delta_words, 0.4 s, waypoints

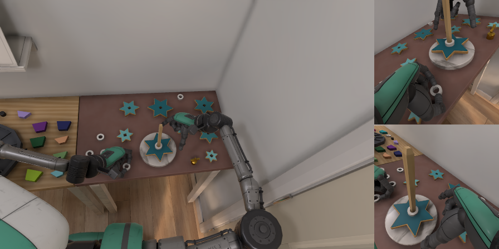R 64 783 399, -33 91 -25, -60 0 80, 71, tips 15 -12 123, 15 105 124, 6 43 74, -10 40 66, -22 39 59. L -88 848 289, 38 92 -12, -30 0 -95, 10, tips 18 -28 107, 18 -63 108, 6 -45 63, -10 -42 56, -22 -41 51. Base. Camera 1667, 13 86 50, 99 -15 0

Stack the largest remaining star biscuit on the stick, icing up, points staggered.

R left 10 down 5 away 30 cw 6 close 8t500506502i500494502m500500499r500500499l501500499 L down 2 tipright 1 close 10t499495497i501508497m500500500r501500500l500500500 B500500500
